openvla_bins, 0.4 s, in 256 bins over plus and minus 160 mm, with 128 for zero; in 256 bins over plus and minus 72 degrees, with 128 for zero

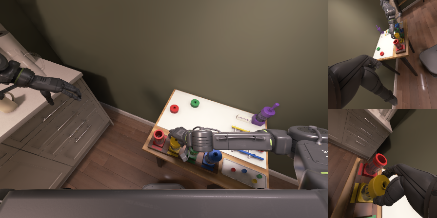R 61 158 612, 1 58 81, -66 -61 44, 51, tips 9 8 104, 21 72 105, 5 73 105, -8 36 47, -18 35 43. L -390 -33 499, -1 57 82, -97 21 -16, 81, tips 13 10 103, 18 -89 104, 3 -90 105, -11 -90 102, -24 -88 86. Base. Head 0 55. Camera 1558, 0 -57 -82

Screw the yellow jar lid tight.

128 128 128 128 135 138 114 130 126 129 128 129 128 128 128 128 128 128 128 128 128 128 128 128 128 128 128 128 255 128 128 128 128 128 128 128 128 128 128 128 128 128 128 128 128 128 128 128 128
